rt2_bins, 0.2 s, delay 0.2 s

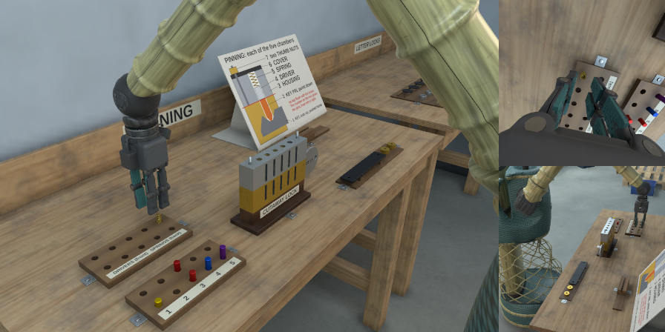R 775 -269 77, -1 -1 -100, -94 33 1, 27. Camera 303 390 564, 32 -83 -46, -94 -35 -1

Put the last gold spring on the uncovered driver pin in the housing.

0 128 127 127 128 128 128 194
